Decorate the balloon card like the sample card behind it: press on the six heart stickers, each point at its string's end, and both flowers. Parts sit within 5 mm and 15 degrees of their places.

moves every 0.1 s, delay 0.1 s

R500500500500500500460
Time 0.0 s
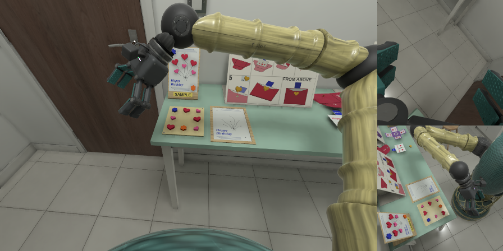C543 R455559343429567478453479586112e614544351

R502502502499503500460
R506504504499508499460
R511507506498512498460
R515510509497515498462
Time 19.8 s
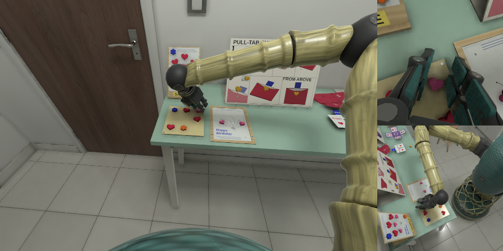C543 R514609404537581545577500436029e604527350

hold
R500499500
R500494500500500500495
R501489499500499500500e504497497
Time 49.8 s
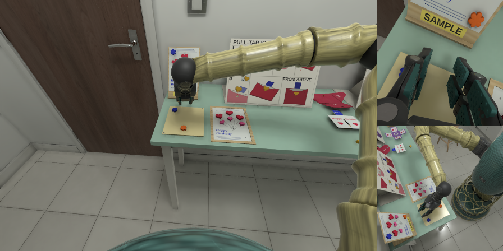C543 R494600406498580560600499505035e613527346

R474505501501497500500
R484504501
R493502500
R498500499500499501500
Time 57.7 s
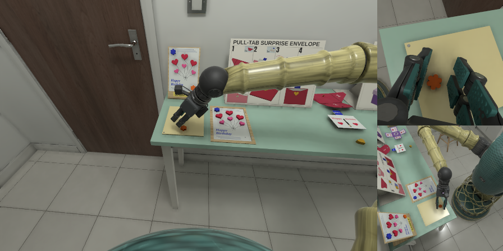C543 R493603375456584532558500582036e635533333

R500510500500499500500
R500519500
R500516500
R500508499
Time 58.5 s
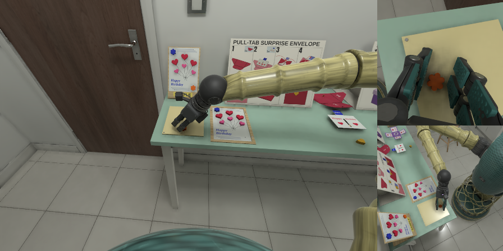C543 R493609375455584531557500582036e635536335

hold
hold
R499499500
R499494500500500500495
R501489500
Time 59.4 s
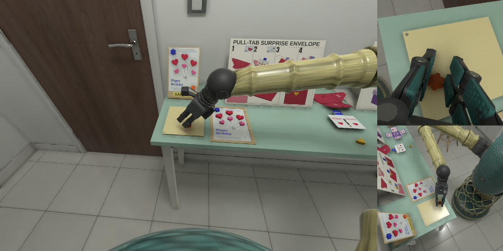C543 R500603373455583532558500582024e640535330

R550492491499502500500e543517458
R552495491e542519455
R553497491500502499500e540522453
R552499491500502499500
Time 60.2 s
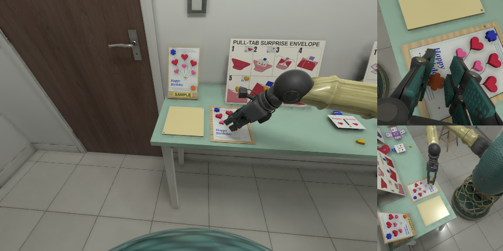C543 R546601365457583535562500578024e674553288

R524508496500502499500
R514506497
R506504499
R502501500
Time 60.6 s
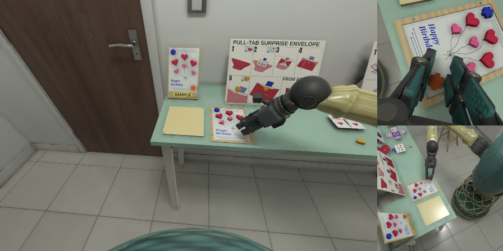C543 R555604364458584535564500577024e679561277

hold
hold
R500510500500501500500
R500519501
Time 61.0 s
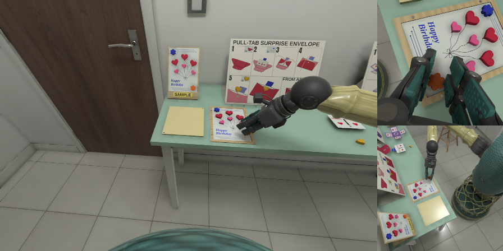C543 R556604364458584535564500577024e680561276

R500516500
R500508500
R500504500
R499504500
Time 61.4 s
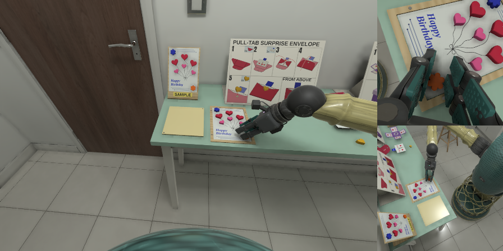C543 R556610364459584536565500576024e680563276

hold
hold
R499501500500500501510
R500500500500500501495
hold
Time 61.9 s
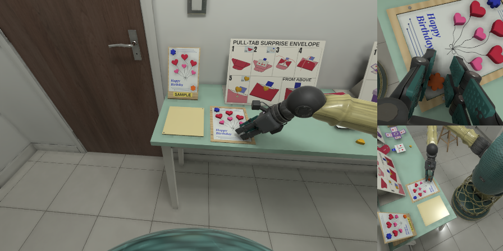C543 R556611364458583536565500576028e680563276

R499499500
hold
hold
R499501500
R499503500
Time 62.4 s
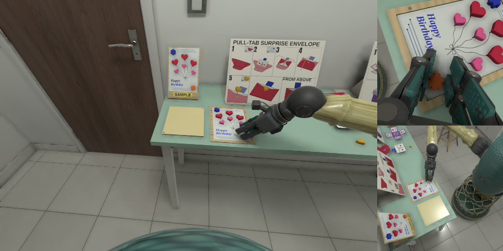C543 R556611364458583536565500576024e680563275

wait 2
R500501500
R500500500500500500510
R500500500500500499507
hold
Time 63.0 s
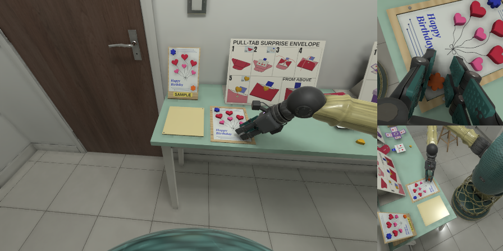C543 R556611364458583536565500576026e680563275

hold
R499499499
R499493500
R500486500
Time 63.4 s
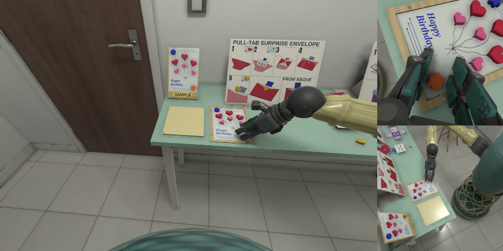C543 R556611364459584536565500576032e680563276

R501480499
R502475497500500500520
R505466495
R507459493499500500540
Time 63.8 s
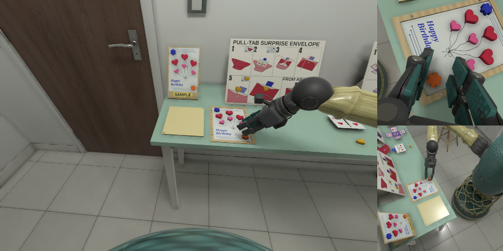C543 R557602363459584536565499576032e680561275

R509456492
R510456492500500500522
R509462492
R508469493500500500529
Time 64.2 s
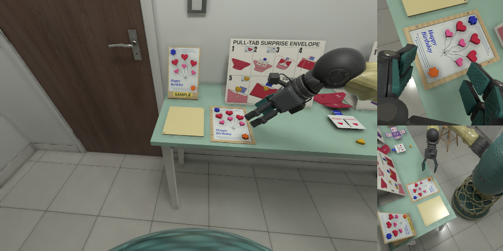C543 R561584360458584536565500576083e681559270

R505478496
R503486497
hold
R500498500
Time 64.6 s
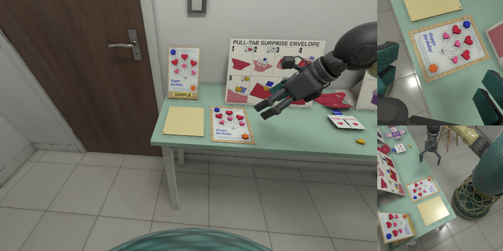C543 R563573357458584536565500576112e681558269

hold
hold
hold
hold
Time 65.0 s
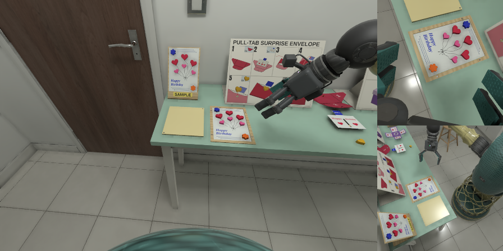C543 R564573357458584536565500576112e681558269

hold
hold
hold
hold
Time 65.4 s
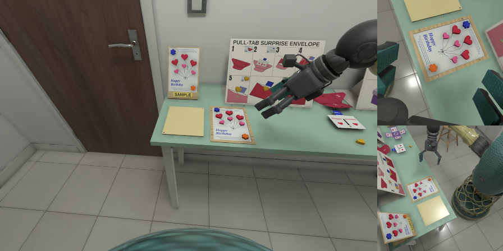C543 R564573357458584536565500576112e681558269

done
